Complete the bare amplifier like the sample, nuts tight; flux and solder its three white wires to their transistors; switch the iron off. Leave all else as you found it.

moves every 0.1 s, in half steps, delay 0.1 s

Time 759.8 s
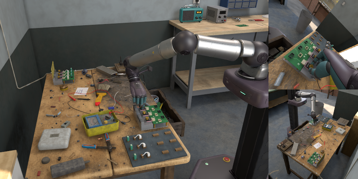C528 R506665520500600500537500407002t515534624i516558625m507544571r490540564l479539557e552572495

Rm500500497r500500497l500500498
Rm500500497r500500497l500500498
hold
Rm500500497r500500497l500501498
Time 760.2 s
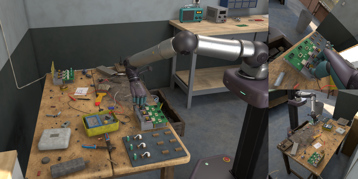C528 R506665520500600500537500407002t515534624i516557625m507544567r491540560l479539554e552572495

hold
Ri502489496m500500497r499501498
hold
Ri502488496m500501498l500501499
Rr500501499
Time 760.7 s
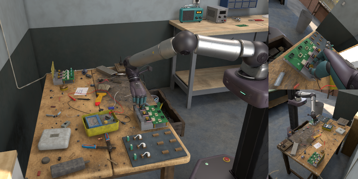C528 R506665520500600500537500407003t515534624i516558625m507545563r490541557l478541551e552572495

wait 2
Rt501506498i501494498m500500501r500499501l500500501
Rt500496500i500504500m500500502r500499502l500499502
Rt498496500i501505500m500499503r500499503
Rt494498500i505503500m500499503r500500503l501499502
Rt491502500i509499500l501500502
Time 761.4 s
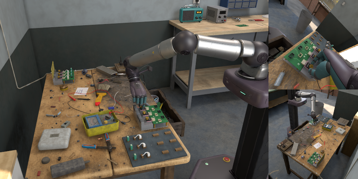C528 R506665520500600500537500407007t514531624i517561625m507545565r490540559l478540553e552572495

Rt490505500i510495500m500500502r500500502
Rt493506500i506494500l500500501
Rt500508500i500492499r500500501l500500501
Rt507510499i495489497m500500501r500500501
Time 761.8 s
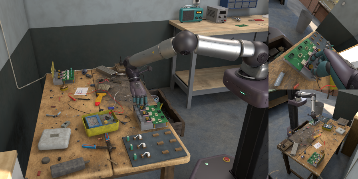C528 R506665519500600500537500407000t503535625i528557626m507544567r490540561l479540555e552572495

Rt511511498i494487496
Rt511506499i496492497m500500501
Ri496492497r500500501l500500501
Rt510507498
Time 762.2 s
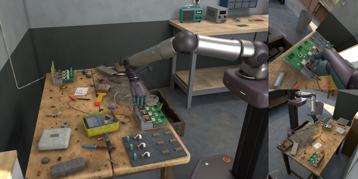C528 R506665519500600500537500407000t506538625i525553625m507544568r490540562l479540556e552572495

Rt511508498i496492496m500500501
Rt511509497i496491496
Rt512510497
Ri497490496
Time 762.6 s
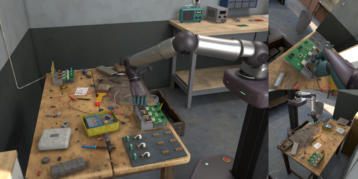C528 R506665520500600500537500407000t507536624i520555626m507544569r490540563l478540556e552572495

Rt512512496
hold
Rt507511496i500490496
Rt505503498i499497498
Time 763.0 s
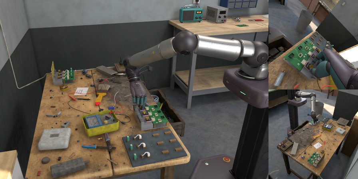C528 R506665519500600500537500407001t511534624i518557626m507544569r490540563l478540556e552572495

Rt505496500i498504500
Rt505495500i499505500
hold
Rt500498500
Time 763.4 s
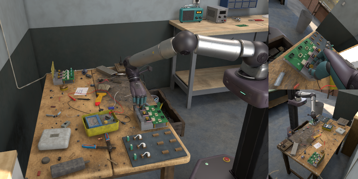C528 R506665520500600500537500407008t516530624i516562625m507544569r490540563l478540556e552572495

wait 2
Rm500500501r500500501l500500501
Rt500501500i499501500m500500502r500500502l500499503
Rm499500502l501499503
Rt500505500i500495500m499499504r500500502
hold
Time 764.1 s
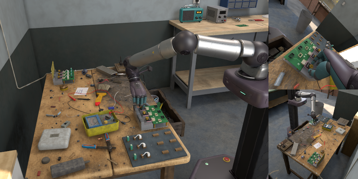C528 R506665520500600500537500407009t515529624i515563626m507544571r490540565l478539559e552572495

Rt500504500i501494500
Rt500501500i500498500
Rt500505499i501494498m500500499r500500499l500500499
Rt501510497i502490496m500500497r500500497l500500497
Rt501512496i502488495
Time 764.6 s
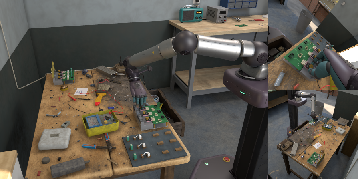C528 R506665519500600500537500407004t515532625i516558626m506543574r490540565l479539559e552572495

Ri501489496m500500497r500500497l501500497
Rt501512496i501489496m500500497r500500497
Rt502512497m500500497r500500497l501501498
Rm500500497r500500497l500500498
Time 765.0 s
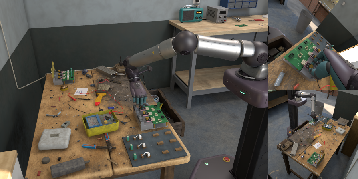C528 R506665520500600500537500407002t515533624i516558625m506544569r490540561l479540555e552572495

hold
Rm500500497r500501497l500500498
hold
Rm500500497l500501498
hold
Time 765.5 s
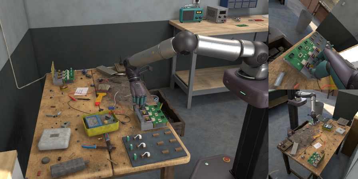C528 R506665520500600500537500407003t515533624i516558625m506544565r491541557l479540552e552572495

Rm500501497r499501499l500501499
hold
hold
Rr500502499l500501499
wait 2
Rt501510497i502490497m500500501r500499501l500500501
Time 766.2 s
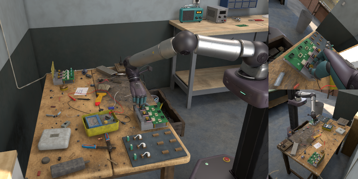C528 R506665520500600500537500407003t515533624i516558625m506545563r490543556l478542551e552572495

Rt500499499i500501499m500500502r500499502l500499502
Rt499495500i500505500m500500503r500499502
Rt496496500i503504500r500500502l501499502
Rt492500500i508500500m500500502r500500502
Rt489504500i510496500l501500502
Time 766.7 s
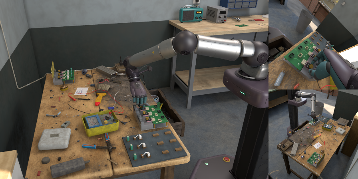C528 R506665520500600500537500407009t511530624i520562625m506545566r490542559l478541553e552572495

Rt491506500i509494500m500500502r500499502
Rt497507500i503493499
Rt505510499i497491498l500500501
Rt510512499i494488497m500500501r500500501
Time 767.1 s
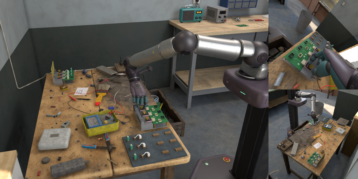C528 R506665520500600500537500407000t503536624i527555625m506545568r490541561l479541555e552572495

Rt511507500i495491498
Rt510506499i496492497
Rt510506498i496492496
Rt511507498i496492496m500500501
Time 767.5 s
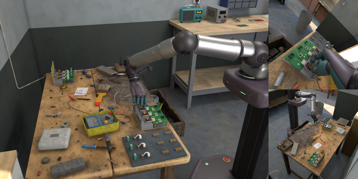C528 R506665520500600500537500407000t506538624i524554625m506545569r490541561l478541555e552572495

Rt511508498
Rt512508497i496491495l500500501
Rt512509497
Ri497489496r500500501
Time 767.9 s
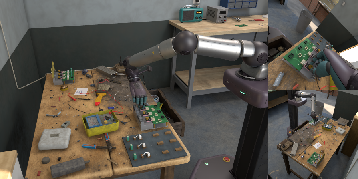C528 R505665519500600500537500407000t508537624i520556625m506545569r490541561l478541556e552572495

Rt511510497
Rt508509497i500489496
Rt507504499i501495498
Rt507496500i500503499
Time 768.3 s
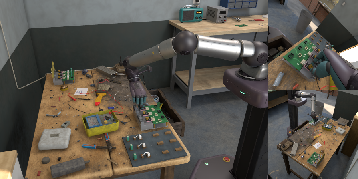C528 R505665519500600500537500407000t509536624i516556625m506545569r490541562l478541556e552572495

Rt507493501i499507500
hold
Rt502497500
Ri500501500
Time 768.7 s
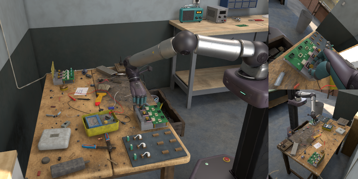C528 R506665520500600500537500407009t516530624i516562625m506545570r490541562l478541556e552572495

Rt499499500
Rt500501500
Rt500501500i500501500m500499503r500500502l500499502
Rm500499504l501499503
Rt500502500i500500501m500499504r500499503l501499503
Rt500505500i500497500
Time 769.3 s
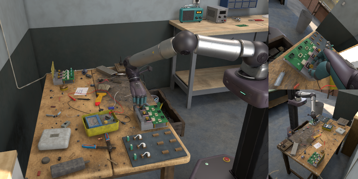C528 R506665520500600500537500407009t515530624i516563625m506544572r490541564l478540558e552572495

Ri500496500
Rt500504500i500495500
Rt500499500i500496500
hold
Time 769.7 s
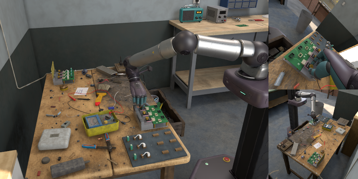C528 R506665520500600500537500407004t515533625i516560626m506544574r490540566l479539560e552572495

Rt500505499i500496499l500500499
Rt501510497i502492497m500500497r500500498l500500498
Rt501513496i502489496r500500497l500500497
Rm500500497
Rm500500497r500500497l501501497
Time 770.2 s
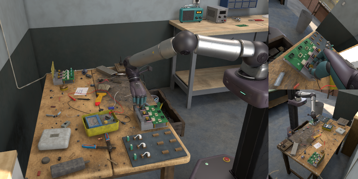C528 R506665520500600500537500407002t515534624i516558625m506544572r490540563l479539557e552572495

Rm500500497r500500497
Rm500500497l501501498
Rm500500497r500500497l500500498
hold
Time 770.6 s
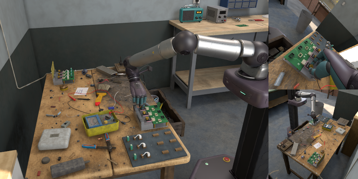C528 R506665520500600500537500407002t515534624i516558625m506544568r491540560l479540554e552572495

Rm500500497r499501497l500500498
hold
Rm500500497l500501498
hold
Rm500501498r500501499l500501499
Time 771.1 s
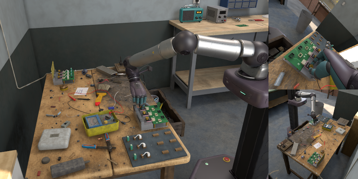C528 R506665520500600500537500407002t515534624i516558625m507544564r490541557l478541552e552572495

hold
hold
Rr500502499
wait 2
Rt501509497i501491497m500500501r500499501l500500501
Rt500498500i500502500m500500502r500499502
Rt499495500i501505500m500500503r500499502l500499502
Rt496497500i504504500r500499502l501499502
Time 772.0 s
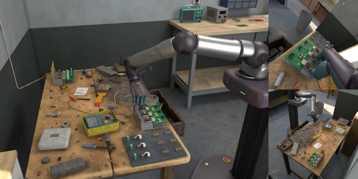C528 R506665520500600500537500407006t515531624i516560625m507545565r490542557l478541552e552572495

Rt492500500i508500500m500500502r500499502
Rt490504500i510496500m500500502r500500502l501500502
Rt491506500i508494500
Rt498507500i502493499r500500501
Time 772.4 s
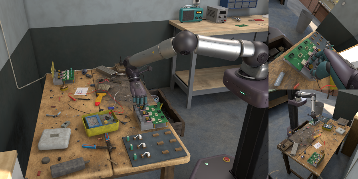C528 R506665520500600500537500407003t504533624i527558625m507545567r490542560l479541555e552572495

Rt505510499i496490498m500500501r500500501l500500501
Rt510512498i494488496
Rt510507499i495492497r500500501
Rt510506499m500500501
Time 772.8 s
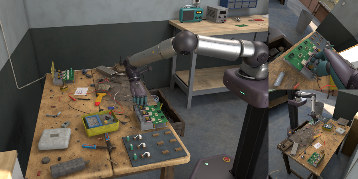C528 R506665520500600500537500407000t506538624i525553625m507545568r490542561l478541555e552572495

Rt510507498
Rt511508498i497492497
Rt511508497i496491496
Rt512509497
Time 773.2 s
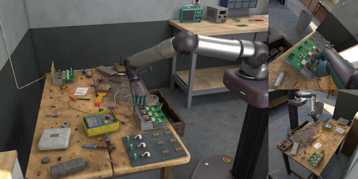C528 R506665520500600500537500407000t507537624i522555625m507545569r490542561l478541555e552572495

Ri496490495l500500501
Rt512511497i497490496
Rt512512496
Rt507512496
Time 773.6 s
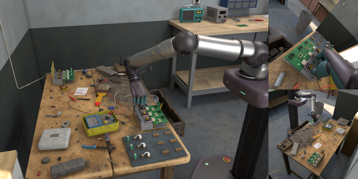C528 R506665519500600500537500407001t510535624i517557625m507545569r490542561l478541556e552572495

Rt506505498i501494498
Rt505497500i500503500r500500501
Rt504494500i499505500m500500501
hold
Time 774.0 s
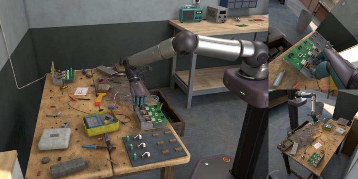C528 R505665519500600500537500407005t514532624i516559626m507545569r490542562l478541556e552572495

Ri500503500
Rt500499500
Ri501501500
Ri499500500
Rt500501500i499501500m500500502r500500502l500500501
Rl500500502
Rt500499501i500503500
R503496500m500500502r500499502l500499501
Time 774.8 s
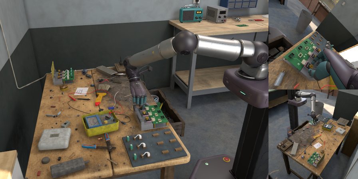C528 R506665520500600500537500407010t515529624i515563625m507545572r490542564l478541558e552572495

R503492500
R503484497m500499501l501499501
R501474493l501499501
R500464479500502500500m500499501
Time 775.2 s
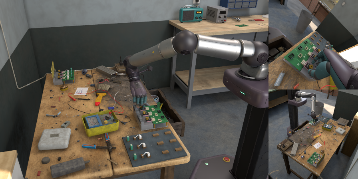C528 R506664519500600500537500407012t515528625i515565625m507545573r490540566l479540559e552571495

R497456461500504500500
R495456432
R493458407500506500500
R490466386500506500500
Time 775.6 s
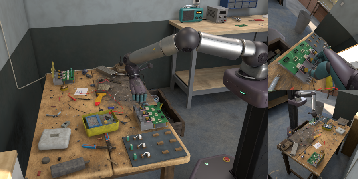C528 R505658513500600500535500407012t515528625i515565625m507544574r490540566l479539559e555566489

R488474372500508500500
R489486365500508500500
R487496361500510500500
R489508362500510500500
